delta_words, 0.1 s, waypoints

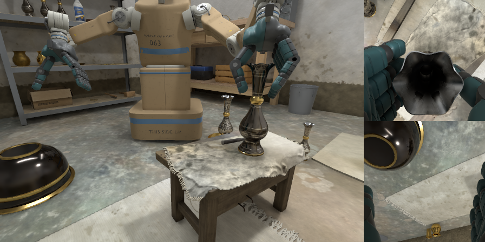R -510 95 792, 5 94 -34, 99 -1 13, 156, tips 0 -96 181, 43 93 184, 14 93 184, -14 93 184, -43 93 184. L 212 69 512, -14 92 -38, -93 0 35, 55, tips 0 43 180, 43 -37 184, 14 -37 184, -14 -37 184, -43 -37 184. Camera 525, 0 32 95, 100 1 0

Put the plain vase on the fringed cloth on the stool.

R up 1 tipaway 0t500500500i500500500m500500500r500500500l500500500 L right 3 up 6 away 9 tipaway 0 open 14t500507500i500490500m500490500r500490500l500490500
